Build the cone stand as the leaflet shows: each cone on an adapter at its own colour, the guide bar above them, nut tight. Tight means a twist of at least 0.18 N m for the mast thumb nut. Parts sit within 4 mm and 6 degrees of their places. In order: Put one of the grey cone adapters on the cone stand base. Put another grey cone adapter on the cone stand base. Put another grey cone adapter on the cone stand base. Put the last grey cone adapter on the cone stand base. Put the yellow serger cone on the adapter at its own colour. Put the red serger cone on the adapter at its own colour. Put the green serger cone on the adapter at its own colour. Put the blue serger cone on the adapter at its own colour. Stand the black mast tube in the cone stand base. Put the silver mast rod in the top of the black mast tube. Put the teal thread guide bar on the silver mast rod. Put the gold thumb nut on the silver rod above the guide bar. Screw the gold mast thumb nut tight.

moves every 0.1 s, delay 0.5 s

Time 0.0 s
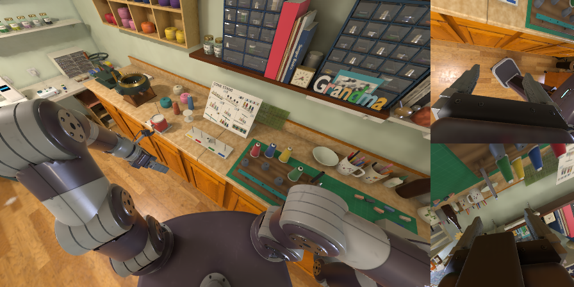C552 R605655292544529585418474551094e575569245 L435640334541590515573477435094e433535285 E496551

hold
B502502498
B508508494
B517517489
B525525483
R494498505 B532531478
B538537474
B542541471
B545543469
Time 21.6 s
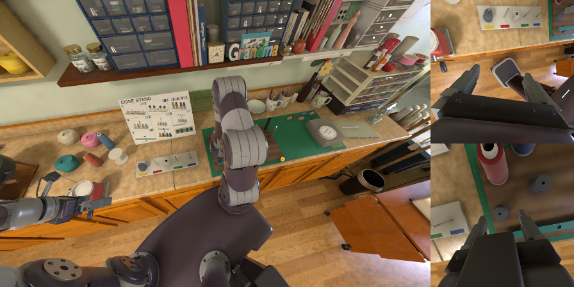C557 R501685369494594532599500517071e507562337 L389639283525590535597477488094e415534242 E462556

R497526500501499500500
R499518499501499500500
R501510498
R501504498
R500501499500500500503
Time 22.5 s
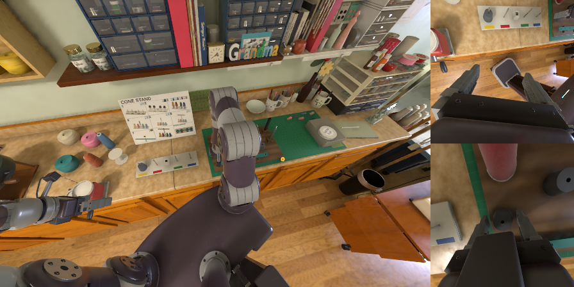C557 R499700369493594532598500520062e504576345 L389639283525590535597477488094e415534241 E462556

R501499499501500500490
R501499499501500500490
R500499499500500500490
R500498500
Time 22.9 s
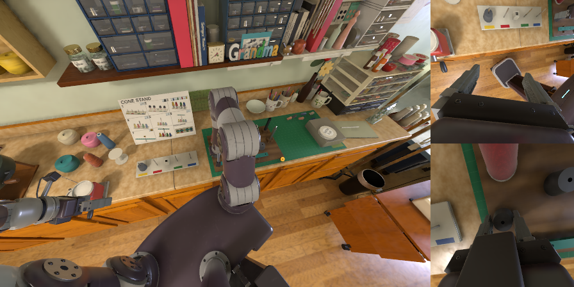C557 R498700370493594532598500520043e503576345 L389639283525590535597477488094e415535242 E462556

R500491500
R501483499
R501476498
R501473498
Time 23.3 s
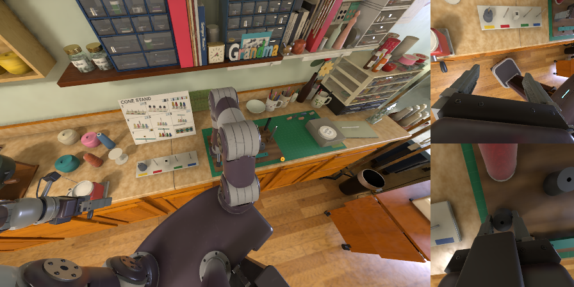C557 R498700369493594533598500520043e503576345 L389639283525590535597477488094e415534242 E462556

R500478499
R500484500
hold
R501497500
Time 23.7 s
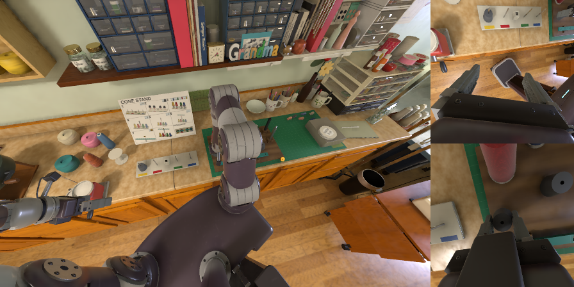C557 R498693369493594533598500520043e504570342 L389639283525590535597477488094e415534241 E462556

hold
hold
hold
R487496496500496500500
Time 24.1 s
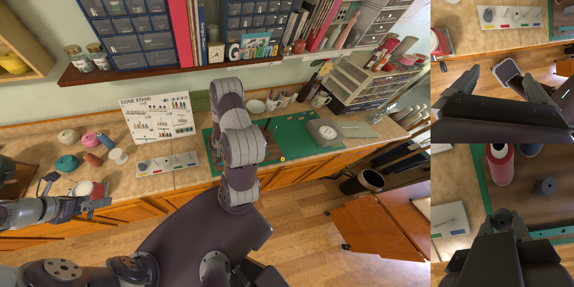C556 R498686370493594533598500520043e505563338 L389639283525590535597477488094e415534242 E462556

R472492493500490500500
R460489491500486500500
R452488489500484501500
R448489488500482501500
R447489488500482501500
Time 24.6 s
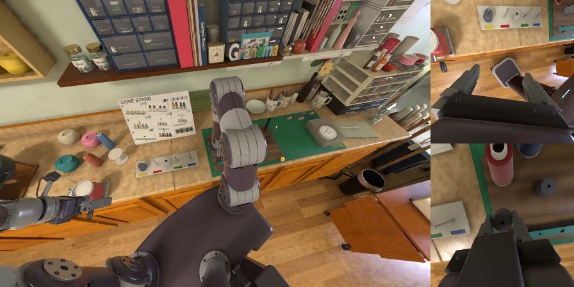C557 R498686370493594533598500520043e505563338 L389639283525590535597477488094e415534242 E462556

R448490488499483501500
R448491488499484501500
R447493488500485501500
R446494488500485501500
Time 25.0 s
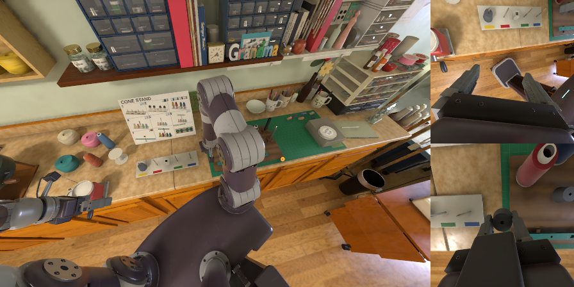C557 R482682366488594531592499538043e496560333 L389639283525590535597477488094e415534242 E462556

R446494487500486501500
R446494486500487501500e480508486 Le500501500
R445495485500488500500e479510486
R446496485500489500500
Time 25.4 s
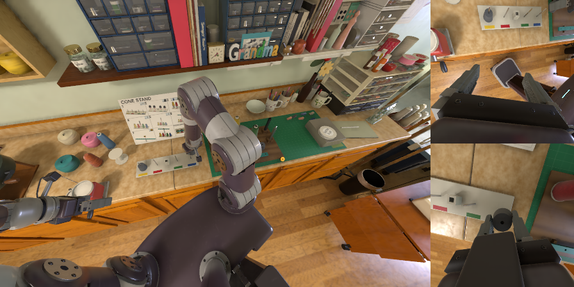C556 R459678362481594526580499560043e485558327 L389639283525590535597477488094e415534242 E462556

R447496487500490501500
R450498488500491501500
R462501491500493501500
R476505494500495501500
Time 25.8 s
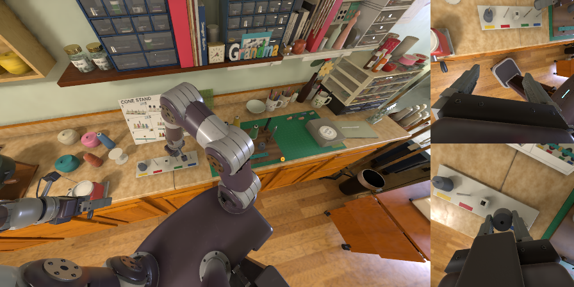C557 R433675356475594521564500577043e473561321 L389639283525590535597477488094e416534241 E462556

R489509497
R498512499
R501508500
R502502500
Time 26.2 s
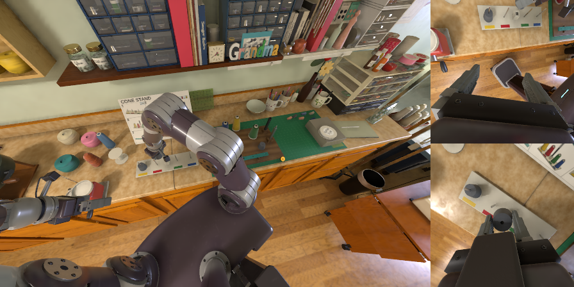C556 R411674351473595518553499585043e464566318 L389639283525590535597477488094e416534241 E462556

hold
hold
hold
hold
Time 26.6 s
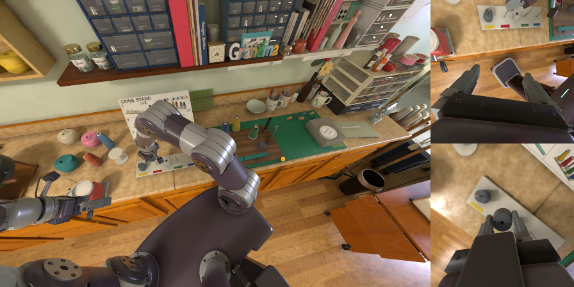C556 R406678350472595517550500587043e461570318 L389639283525590535597477488094e416534241 E462556

hold
R502499500
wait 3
R501505500
R501512500
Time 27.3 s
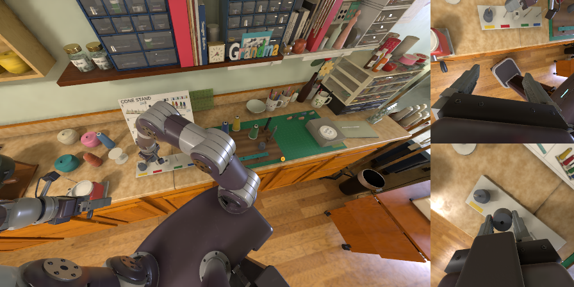C556 R406679350472594517550500587043e461570318 L389639283526590535597477488094e416534241 E462556

R501515500
R501517499
R501522500
R501527500
R502525500
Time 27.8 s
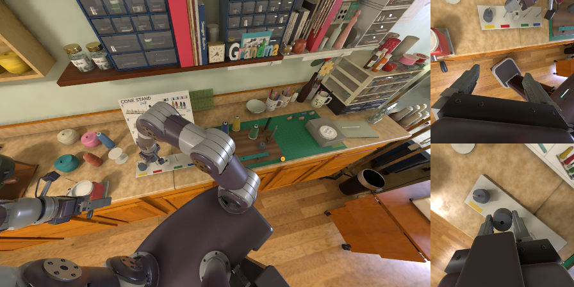C556 R406681351472594517550500587043e460572319 L389639283525590535597477488094e416534241 E462556

R502520500
R502514500
R502510500
hold
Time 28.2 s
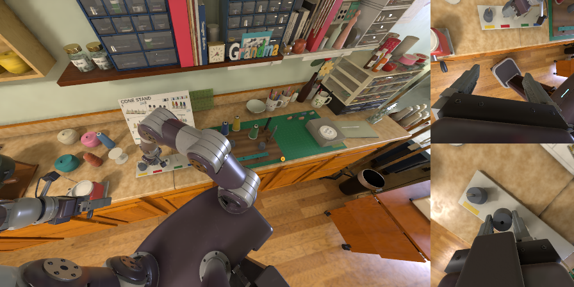C556 R406692350472595516550500587043e457580321 L389639283525590535597477488094e416534242 E462556

R502501500
hold
hold
R501500500500500500518
